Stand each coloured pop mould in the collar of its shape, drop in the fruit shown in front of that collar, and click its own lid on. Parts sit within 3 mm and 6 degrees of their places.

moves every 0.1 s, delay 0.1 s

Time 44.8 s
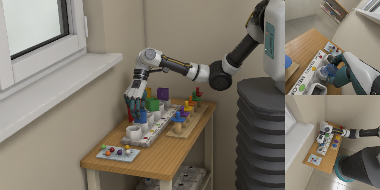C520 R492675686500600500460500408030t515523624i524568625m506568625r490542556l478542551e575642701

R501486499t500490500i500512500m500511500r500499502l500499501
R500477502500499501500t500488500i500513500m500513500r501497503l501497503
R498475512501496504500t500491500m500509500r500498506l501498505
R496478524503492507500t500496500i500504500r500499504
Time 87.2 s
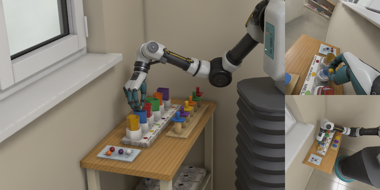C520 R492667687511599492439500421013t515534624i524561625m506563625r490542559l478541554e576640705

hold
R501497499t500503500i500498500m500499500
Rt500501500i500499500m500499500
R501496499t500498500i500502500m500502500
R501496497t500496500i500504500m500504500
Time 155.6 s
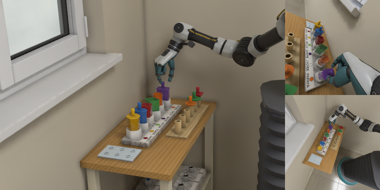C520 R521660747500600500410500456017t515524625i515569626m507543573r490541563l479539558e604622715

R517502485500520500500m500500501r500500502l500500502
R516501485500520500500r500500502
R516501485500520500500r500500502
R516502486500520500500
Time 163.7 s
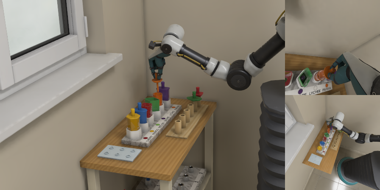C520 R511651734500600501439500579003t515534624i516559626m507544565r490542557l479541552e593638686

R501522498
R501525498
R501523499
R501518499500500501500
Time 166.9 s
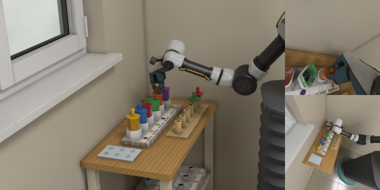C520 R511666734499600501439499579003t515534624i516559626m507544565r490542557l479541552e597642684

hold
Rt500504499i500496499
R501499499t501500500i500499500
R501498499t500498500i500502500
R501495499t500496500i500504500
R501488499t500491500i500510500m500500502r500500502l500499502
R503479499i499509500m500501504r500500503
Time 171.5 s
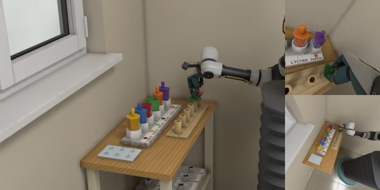C520 R552676740500600500462500592004t515532625i516558626m506543574r490540566l479539559e639647699

Rt501510497
Ri501492498m500500497r500500497
Rt501509498m500500497r500500497l501501498
R500492499t501508498m500500497l501501498
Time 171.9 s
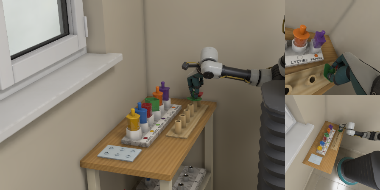C520 R552676740500600500462500592003t515533624i516558626m506544571r490540562l479539557e639647699

R500480499
R499469499m500500497r500500497l500500498
R499463499
R494461496
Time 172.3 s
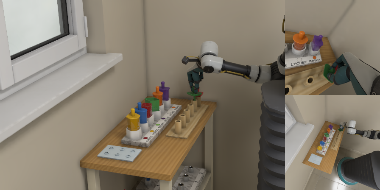C520 R552668740500600500462500592003t515533624i516558626m507544568r490540560l479540554e638645702

R486459492m500501497r500501499l500501499
R473465487
R461474481
R454484477r499501499l500501499
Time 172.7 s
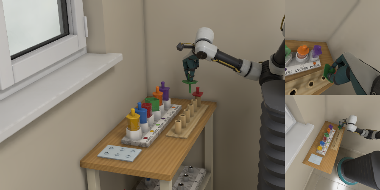C520 R545654737500600500462500592004t515533624i516558626m507545565r490541558l479541553e627644702

R451490475
R451495476500500500500
R451497476
R452498477
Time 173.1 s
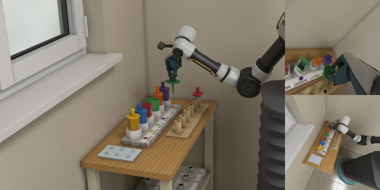C520 R525651727500600500462501592004t515533624i516558626m507545564r490542557l478541552e602645684

R454498477
R461498480
R471497485
R483498491
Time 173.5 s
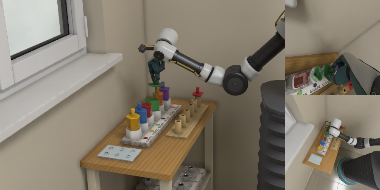C520 R508651719501600500462501592004t515533624i516558626m507545564r490542557l478541552e586638672

R493498495
hold
hold
hold
hold
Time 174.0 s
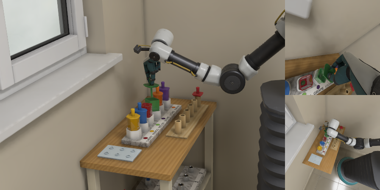C520 R504651718500600500462500592004t515533624i516558626m507545564r490542557l478541552e582635669

hold
hold
R502498500
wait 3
R501500498501504500500
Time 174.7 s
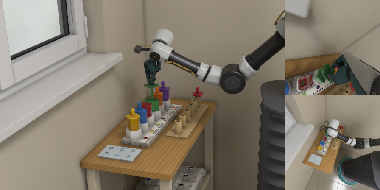C520 R505651718500600500462500592004t515533624i516558626m507545564r490542557l478541552e583636670

R502504498501507500500
R501516498500506501500
R501526499500504501500
R501530499
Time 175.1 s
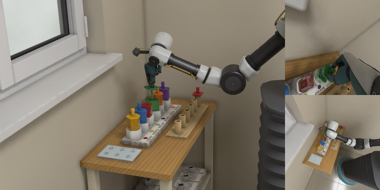C520 R505655718499600500468500595004t515533624i516558626m507545564r490542557l478541552e583636669

R501525499
R501518498
R501513498
R501509499
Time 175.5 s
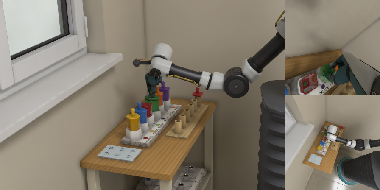C520 R505665718499600500469500595004t515533624i516558626m507545564r490542557l478541552e586639668

R501509499
R501511499
R502514498
R502516499
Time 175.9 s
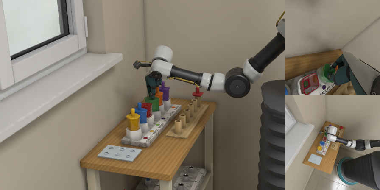C520 R505667718498600501469498595004t515533624i516557626m507545564r490542557l478541552e586639668

R502517499
hold
R501516498
R501510498
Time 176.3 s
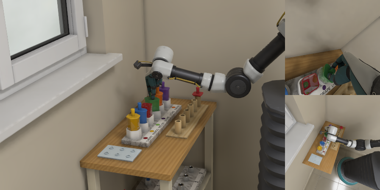C520 R505667718497600501469498595004t515532624i516557626m507545564r490542557l478541552e586639668

R501503498
R501495498
R501488498
R501482498
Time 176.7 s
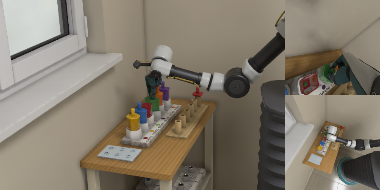C520 R505666718499600500469500595004t515532624i516558626m507545564r490542557l478541552e586639668

R502480498
R502486498
hold
R501497499
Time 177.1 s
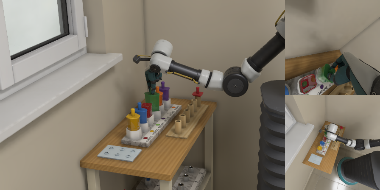C520 R505661718499600500469499595004t515533624i516558626m507545564r490542557l478541552e585638668

hold
hold
hold
R501505499
R501512499
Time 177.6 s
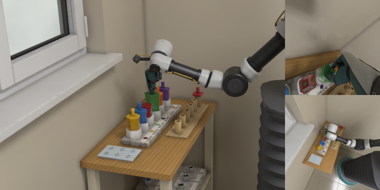C520 R505661718499600500469499595004t515533624i516558626m507545564r490542557l478541552e585638668

R501516499
R501512499
R501506498
R501501498
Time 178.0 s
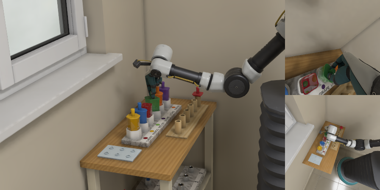C520 R505666718499600500469499595004t515533624i516558626m507545564r490542557l478541552e586639668

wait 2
R501500499t500504499i501495499
R501499499t499500500i500500501
R501498499t500498500i500502500
R501496499t500496500i499504499
